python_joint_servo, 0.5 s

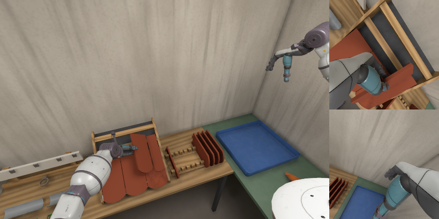R joints 122 52 -68 81 -101 98 -154, 722 -381 763, 0 0 -100, 100 0 0, 119, tips 21 -14 152, 30 130 154, 6 130 155. L joints 107 78 -109 94 101 -46 105, 712 487 297, 38 -79 -48, -30 -59 75, 7, tips 22 -42 153, 29 -69 154, 6 -69 154. Torso joints 554. Base. Camera -30 324 1182, 79 -7 -61, -13 -99 -5
right.servo_j([2.122, 0.903, -1.187, 1.410, -1.765, 1.707, -2.681])
right.gripper.move(0.119)
right.move_thumb(0.021, -0.014, 0.152)
right.move_index(0.030, 0.130, 0.154)
right.move_middle(0.006, 0.130, 0.155)
left.servo_j([1.870, 1.363, -1.895, 1.642, 1.771, -0.798, 1.826])
left.gripper.move(0.007)
left.move_thumb(0.022, -0.042, 0.153)
left.move_index(0.029, -0.069, 0.154)
left.move_middle(0.006, -0.069, 0.154)
torso.move(0.554)
base.move(0.000, 0.000, 0.000)

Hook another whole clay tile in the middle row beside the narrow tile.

right.servo_j([2.120, 0.905, -1.186, 1.412, -1.763, 1.706, -2.682])
left.servo_j([1.737, 1.297, -1.876, 1.416, 2.255, -0.768, 1.347])
left.gripper.move(0.000)
left.move_thumb(0.026, -0.069, 0.143)
left.move_index(0.029, -0.051, 0.146)
left.move_middle(0.006, -0.059, 0.149)
